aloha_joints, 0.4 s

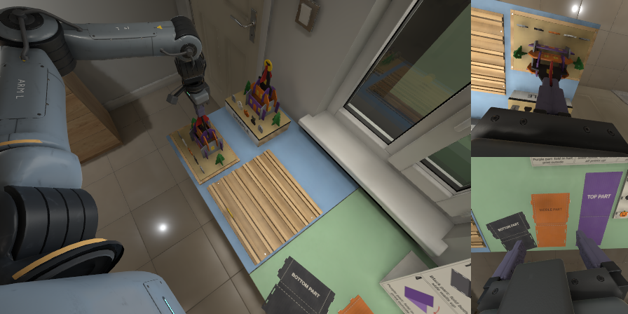R joints -35 129 9 125 -46 9 143, 371 -384 254, 0 0 -100, 0 -100 0, 94. L joints 112 71 -127 94 -75 6 103, 440 503 244, -1 0 -100, 15 99 0, 3. Torso joints 553. Base. Head 47 63. Camera 203 47 842, 31 34 -89, 74 -68 0
[1.957, 1.236, -2.209, 1.639, -1.301, 0.107, 1.797, 0.03, -0.619, 2.248, 0.150, 2.173, -0.804, 0.150, 2.504, 1.00, 0.553, 0.000, 0.000, 0.000, 0.828, 1.098]

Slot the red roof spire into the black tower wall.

[1.954, 1.235, -2.210, 1.640, -1.298, 0.106, 1.798, 0.30, -0.616, 2.248, 0.148, 2.174, -0.805, 0.151, 2.502, 1.00, 0.553, 0.000, 0.000, 0.000, 0.827, 1.098]
